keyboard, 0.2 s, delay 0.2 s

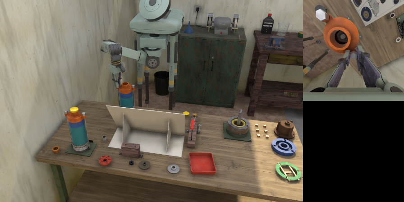R -231 859 1590, 0 100 0, -73 0 -68, 17. Base. Camera 1142, 0 53 85, 100 0 0

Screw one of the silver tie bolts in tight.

> e22 x10
